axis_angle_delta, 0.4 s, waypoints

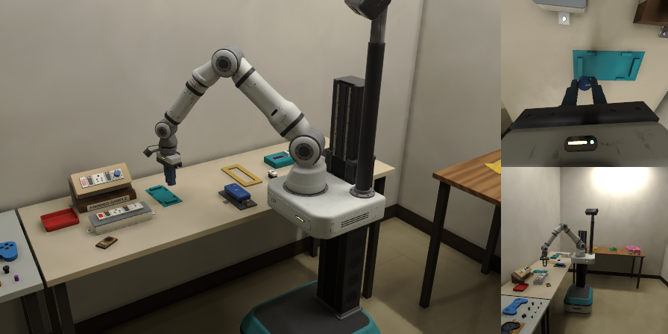R 415 -413 852, 0 -1 -100, 17 -99 1, 25. Base. Camera 1077 1235 1697, -49 -77 -41, -84 54 -1

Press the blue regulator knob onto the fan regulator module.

position: 11.3 3.4 0.0; rotation: 0.01 -0.05 -1.00 8.3; gripper: 1.5
base: 0.0 0.0 0.0
